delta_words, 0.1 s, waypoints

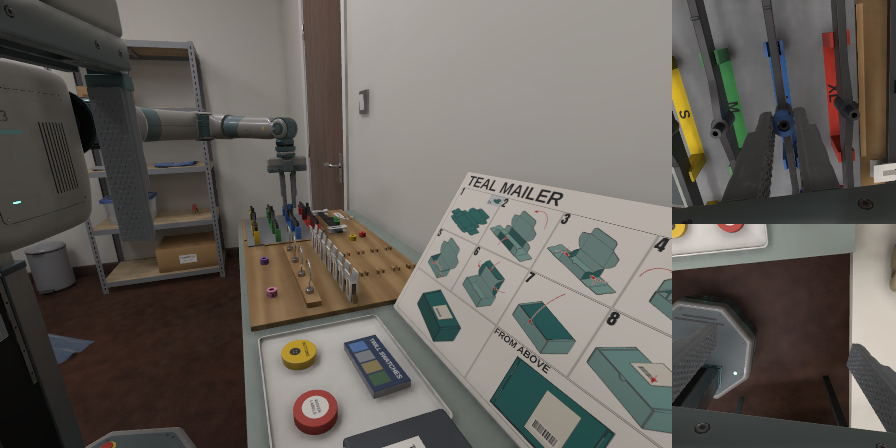R -167 75 188, 0 100 0, 6 0 -100, 128. L -171 257 1100, 0 100 0, 96 0 30, 19. Base. Camera 352, -1 29 96, 100 3 0

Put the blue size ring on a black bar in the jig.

R right 1 tipaway 0 L down 2 close 19 B500500500
